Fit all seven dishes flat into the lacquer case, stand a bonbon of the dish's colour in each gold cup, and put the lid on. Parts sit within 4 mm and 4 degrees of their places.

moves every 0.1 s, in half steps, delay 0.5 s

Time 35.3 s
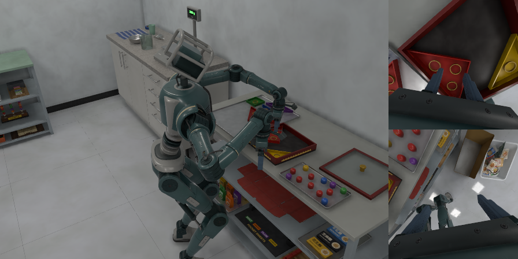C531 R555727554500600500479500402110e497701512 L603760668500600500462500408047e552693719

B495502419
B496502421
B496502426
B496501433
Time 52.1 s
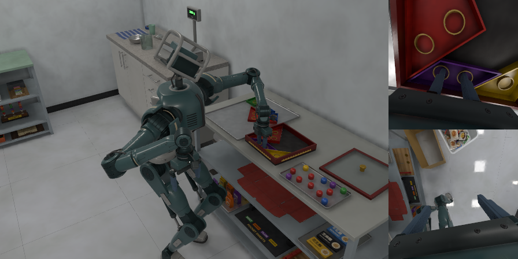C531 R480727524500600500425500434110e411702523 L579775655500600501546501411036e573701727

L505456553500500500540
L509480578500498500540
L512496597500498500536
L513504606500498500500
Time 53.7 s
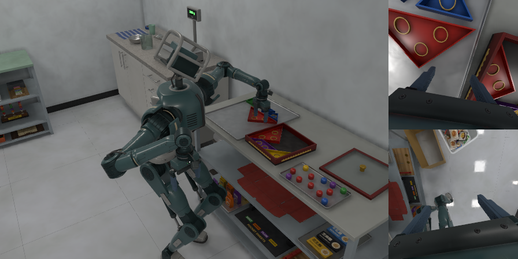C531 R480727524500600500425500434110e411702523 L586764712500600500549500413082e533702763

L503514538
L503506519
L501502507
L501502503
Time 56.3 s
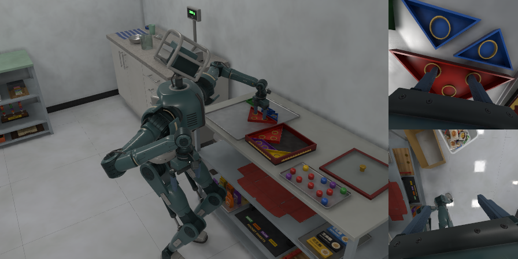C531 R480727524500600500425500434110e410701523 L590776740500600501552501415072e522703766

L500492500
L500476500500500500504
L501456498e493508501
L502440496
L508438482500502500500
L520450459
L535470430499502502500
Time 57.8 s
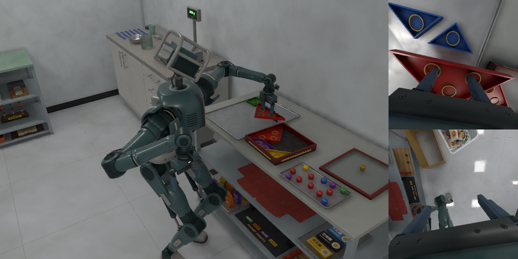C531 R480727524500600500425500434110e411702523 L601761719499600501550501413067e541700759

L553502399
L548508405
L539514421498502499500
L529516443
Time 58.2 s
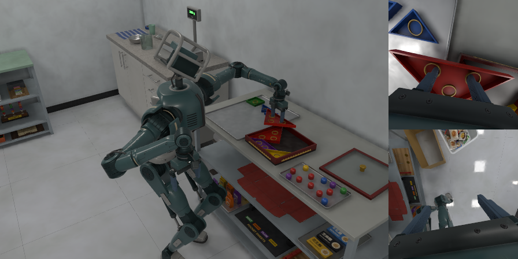C531 R480727524500600500425500433110e411702523 L612761697500600500548500412067e559698746

L519514462
L511508481
hold
L500500500
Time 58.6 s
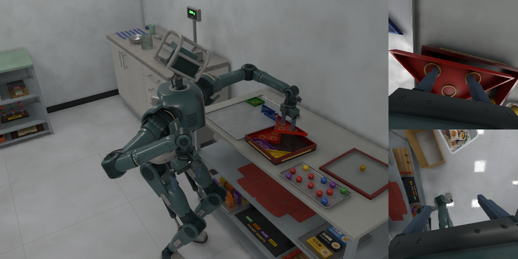C531 R480727524500600500425500434110e411702523 L622763677499600501547501412067e572697729

hold
hold
L502500501
L504502502
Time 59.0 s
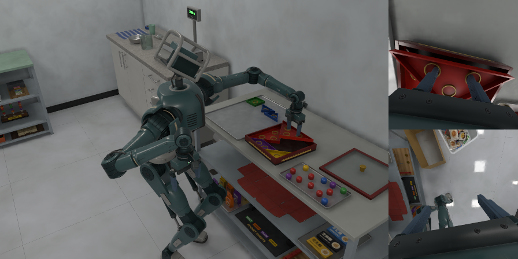C531 R480727524500600500425500433110e411702523 L626765670500600500546500411067e574698723

L506504501
L506506501
L504508500501502498500
L502510501
L500512500
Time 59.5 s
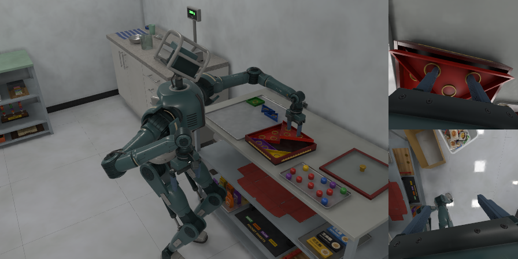C531 R480727524500600500425500434110e411702523 L626766670500600500546500411067e574698723

L500512500
L500510500
L500510500
L500510500
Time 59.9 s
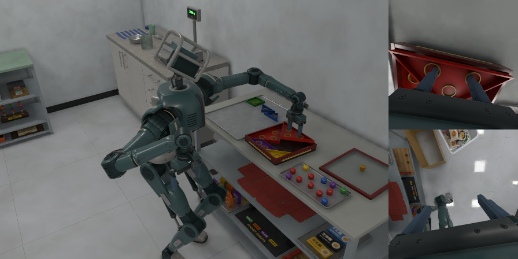C531 R480727524500600500425500434110e411702523 L627767670500600500545500411067e575699723

L502510501
L502510501
L499510502
L499510502
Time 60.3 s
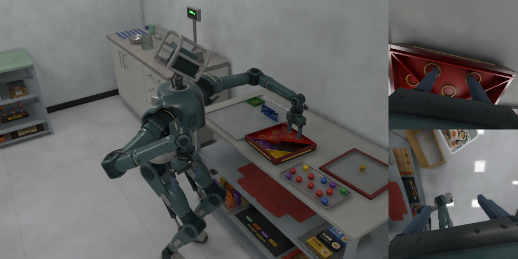C531 R480727524500600500425500434110e411702523 L627769670500600500545500411067e575699722

L499510502
L500512500
L500510500
L500510500
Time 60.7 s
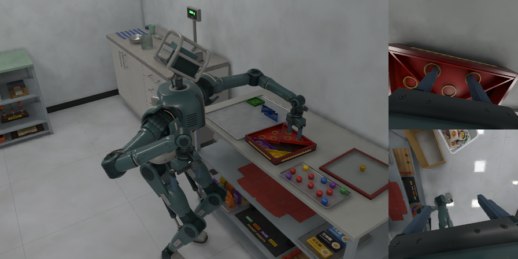C531 R480727524500600500425500434110e411702523 L627772670500600500545500411067e575700722

L500508500
L500508500
L500500500
hold
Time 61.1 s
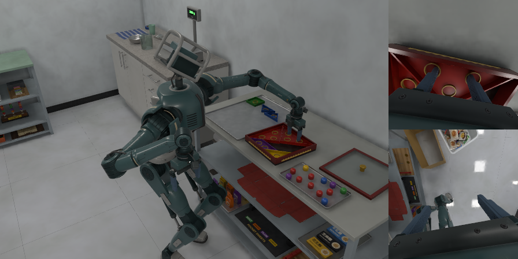C531 R480727524500600500425500434110e411702523 L627775670500600500545500411067e575701722

hold
hold
hold
hold
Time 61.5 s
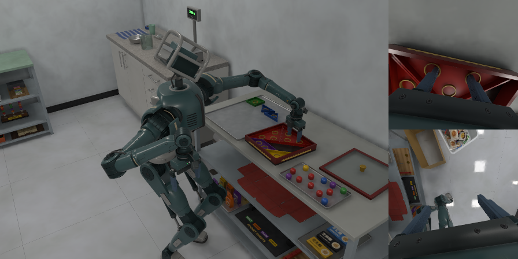C531 R479727524500600500425500434110e411702523 L627775670500600501545501411067e575702721

L500500500500500500510
L500500500500500500507
hold
L500486500
L499470502
L498448505500498500500
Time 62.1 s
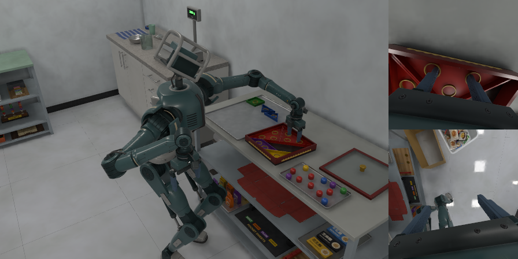C531 R480727524500600500425500434110e411702523 L627775670500600501545501411073e575702722

L495434515500498500460
L490444544500494500460
L480472574499488502460
L475494598499484502460
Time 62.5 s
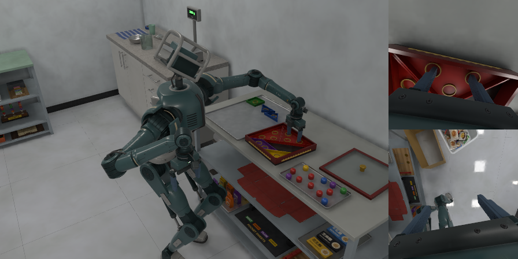C531 R480727524500600500425500434110e411702523 L627772670500600501545500411074e575701722

L471502607500484500465
L470504609500484500500
L470506609500484500500
L472508610500484500500
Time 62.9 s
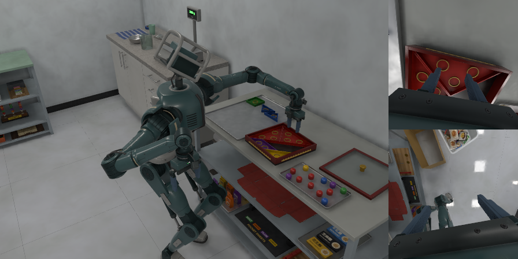C531 R479727523500600500425500433110e411702523 L625762679500600501550500413048e571698730

L471506612500484500500
L471506612500484500500
L470506609500484500500
L472506610502484501500
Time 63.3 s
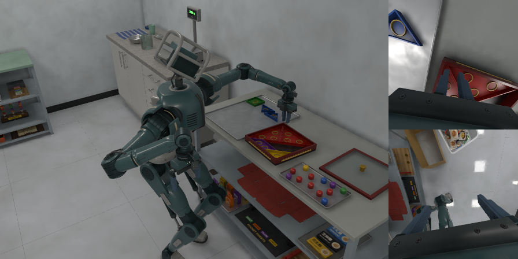C531 R479727524500600500425500434110e411702523 L620762698500600500558500419016e562698743

L472506610501484503500
L472508610499484502500e444510523
L471510607500484500500
L474514594500486500500
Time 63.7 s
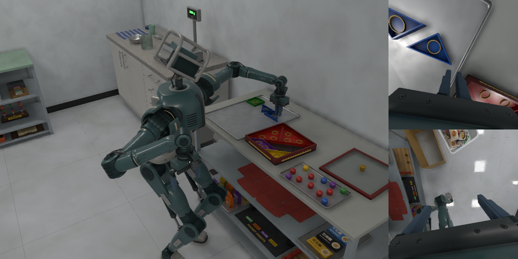C531 R480727524500600500425500434110e411702523 L613764722501600500567500426013e548700755

L479518578502488501500
L485518555502492501500
L492514534500494500500
L497508516
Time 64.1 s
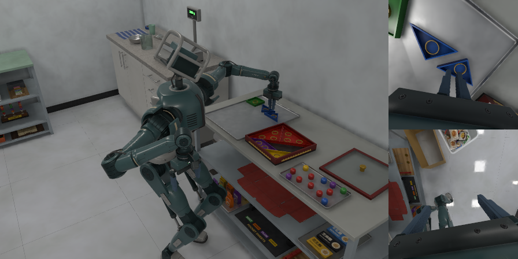C531 R480727524500600500425500433110e411702523 L607765744500600500575500434013e536701762

hold
L500500500
hold
hold
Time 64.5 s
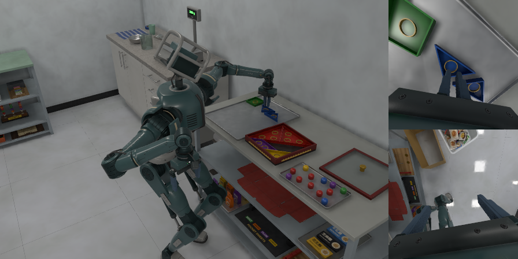C531 R480727524500600500425500434110e411702523 L603769759500600500580500441013e529702764

L504498495
L510498491
L514498489
L513498490500502500500
L509498495
hold
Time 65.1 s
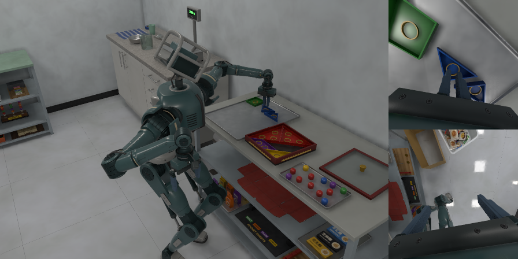C531 R480727524500600500425500434110e411702523 L603769760500600500581500441013e529702764

hold
L500512500
L500524500502500501500
L500530500
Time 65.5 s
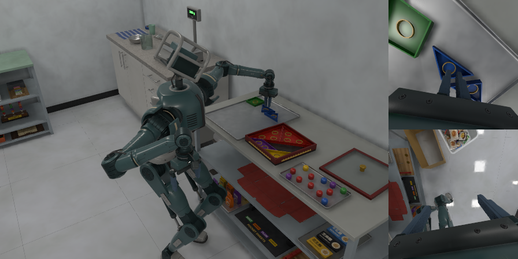C531 R480727524500600500425500434110e411702523 L606769758500600500580500440013e532702763

L498530499
L500524500
L500518500
L500510500
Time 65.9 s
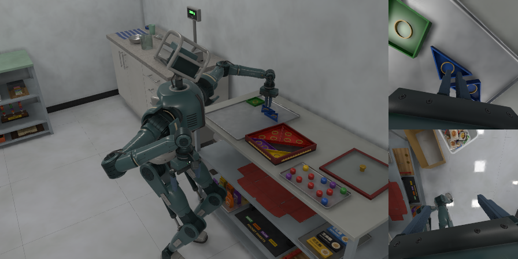C531 R479727524500600500425500434110e411702523 L606770758500600500580500440013e532701763

hold
hold
hold
L500500500500498500496
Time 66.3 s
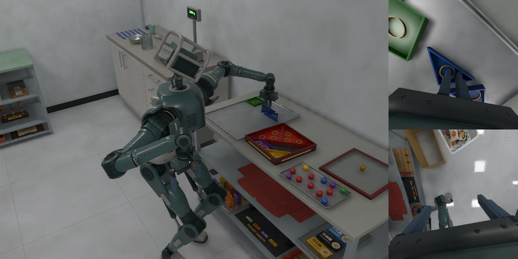C531 R480727524500600500425500433110e411702523 L606775758499600501580501440013e533701763

hold
hold
L500500500500502500497
hold
hold
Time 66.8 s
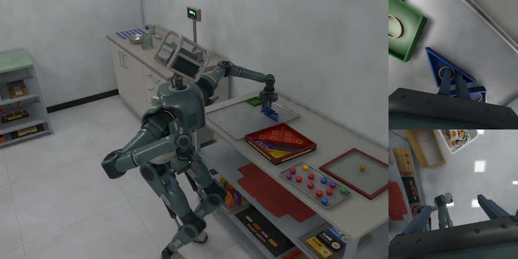C531 R480727524500600500425500434110e411702523 L606776758499600501580501441011e534701763

L500492500
L500478500
L500460500
L501444498e488506503
